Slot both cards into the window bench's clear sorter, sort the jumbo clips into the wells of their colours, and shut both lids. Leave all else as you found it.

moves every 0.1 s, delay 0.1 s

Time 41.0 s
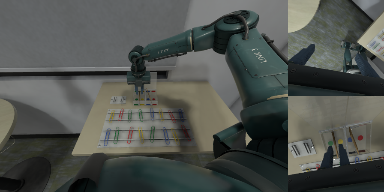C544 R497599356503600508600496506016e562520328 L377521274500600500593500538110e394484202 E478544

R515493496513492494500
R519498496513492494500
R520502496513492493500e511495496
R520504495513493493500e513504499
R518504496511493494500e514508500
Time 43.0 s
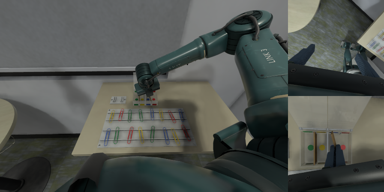C544 R510603356514590542594475522002e569519327 L377521274500600500593500538110e394484202 E478544

R500499500
R500491500498502502500
R500483500495504504500
R500482500491506506500
R500487500488508507500
R502491501486510508500
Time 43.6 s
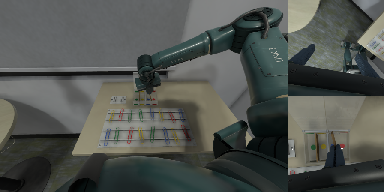C544 R510598356511593534597482518002e573518326 L377521274500600500593500538110e394484202 E478544

R504494501486510508500
R507500501488509508500
R508506501490507507500
R505506501494504504500
hold
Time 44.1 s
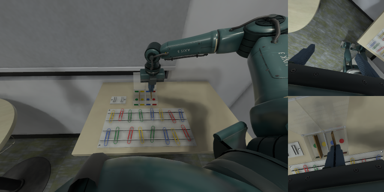C544 R513596357501599510600499504002e580522324 L377521274500600500593500538110e394484202 E478544

hold
hold
R500505499499501499500
R500510498498501499500
R500508497498501500500
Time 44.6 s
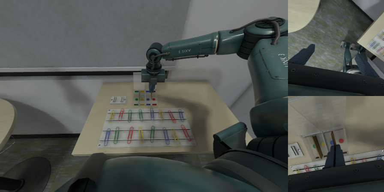C544 R513598357500600508600500502002e580523324 L377521274500600500593500538110e394484202 E478544

R500504497
R500504499495500500500
R500506500491500500500
R499511501494500500500
R500516501
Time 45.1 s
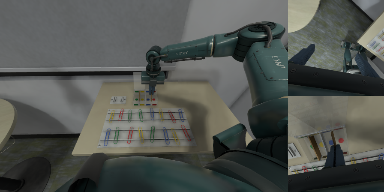C544 R513601356500600499600500501002e579525326 L377521274500600500593500538110e394484202 E478544

R500516501
R500512501500500500514
R500507500
R500502500
R500500500
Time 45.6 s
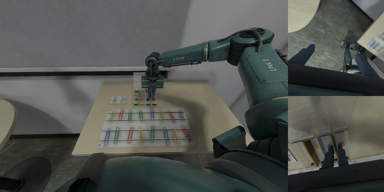C544 R513608356501600497600499501016e577528327 L377521274500600500593500538110e394484202 E478544

R499497500e500495499
R496483498497500500500e497490499
R490470494494500500512
R475478485489500500500
R461494478485500500500
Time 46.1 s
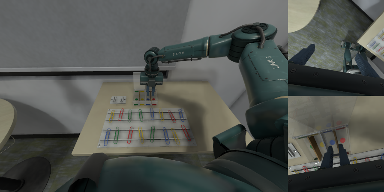C544 R511601355500600493600500501017e576525327 L377521274500600500593500538110e394484202 E478544

R455504474483501500500
R454505473483501500500
R454505473483500500500e454514505
R454506474483500500500
R455506474484501500500
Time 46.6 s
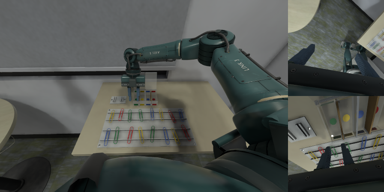C544 R487601341500593463600500500028e553531331 L377521274500600500593500538110e394484202 E478544

R456506474484501500500
R458505476485501501500
R464504480487501501500
R479502488492500500500
R493501496
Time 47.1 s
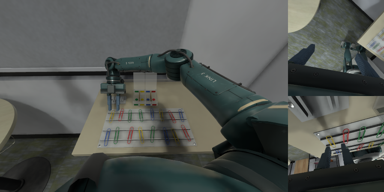C544 R464604328499578437600500499028e529544328 L377522274500600500593500538110e394484202 E478544

hold
hold
hold
hold
R500508501
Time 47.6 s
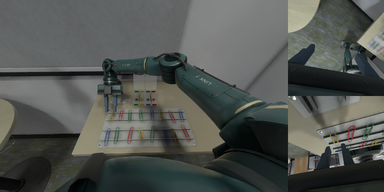C544 R462604327500576436600499499028e527545327 L377522274500600500593500538110e394484202 E478544

R500515501500501501500
R500516500
R501512500501500500500
R500507500
hold
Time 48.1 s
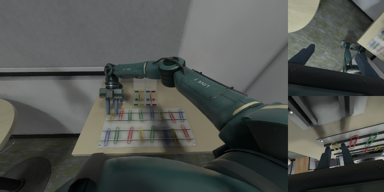C544 R463611327499577436600500498028e526548326 L377522274500600500593500538110e394484202 E478544

hold
R500500500500500500485
hold
hold
hold
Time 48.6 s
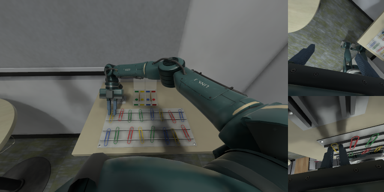C544 R462611327499577436600500498016e526548326 L377522274500600500593500538110e394484202 E478544

R501497500
R503486501501500500497
R509474503503500500500e515478507
R523473507509500500500e532468510 Le501500500
R536480511515499500500
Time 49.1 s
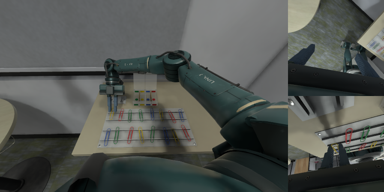C544 R466603328499580440600500498015e530543328 L377522274500600500593500538110e394484202 E478544

R542486513517499500500
R544489514518500500500
R543491515518499500500
R542491519518499500500e542475494
R536493527518499499500e533481493
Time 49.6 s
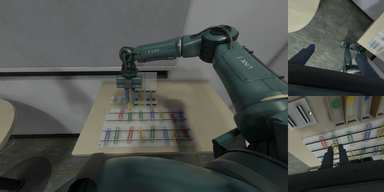C544 R488596336499595470600501500015e556528330 L377521274500600500593500538110e394484202 E478544

R529495534517499499500e524489494
R519497538516500500500e514493496
R511499537515500500500e507494497
R505500523509500500500
hold
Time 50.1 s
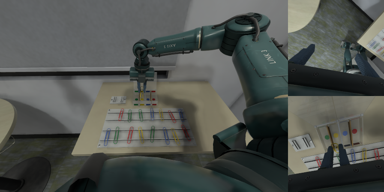C544 R501594355499600500600501501015e568521327 L377521274500600500593500538110e394483202 E478544

R500499501501500500500
hold
R500502499
R499511498500500499500
R499519498
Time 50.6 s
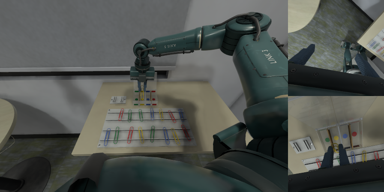C544 R500595355499600501600501501015e569520327 L377521274500600500593500538110e394483202 E478544

R500521499
R500518500500500500513
R500510500
hold
R500500500
